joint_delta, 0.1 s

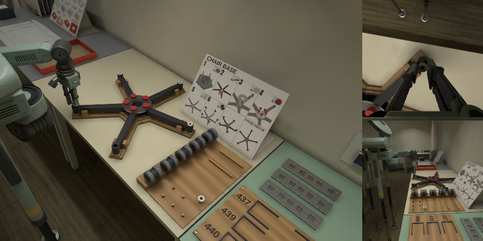R joints -109 100 67 141 66 97 135, 448 164 84, -1 1 -100, -16 99 1, 22. Torso joints 532. Base. Camera 94 -827 828, 55 51 -66, 71 -70 6

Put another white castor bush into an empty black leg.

R492498507510510488501498 T499 B500500500
